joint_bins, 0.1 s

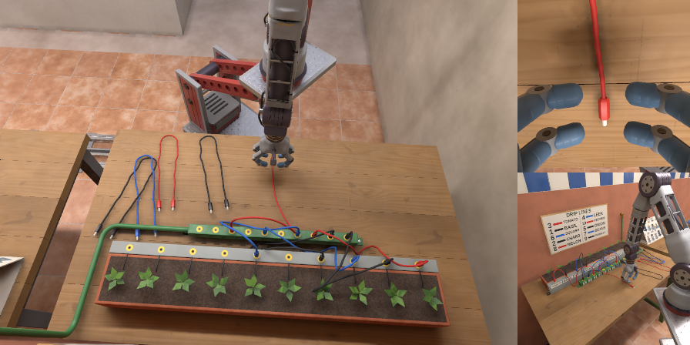R joints 53 29 140 1 12 85, 476 -282 50, 0 0 -100, -76 -65 0, 31, tips 19 -23 131, 18 24 131, -18 24 131, -18 -24 131. Torso joints 450. Base. Camera 810 -716 939, -33 36 -87, 72 69 1

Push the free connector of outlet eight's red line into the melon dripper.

128 135 128 127 121 129 53 128 128 128 128 126 128 128 126 128 128 130 128 128 128 128 128
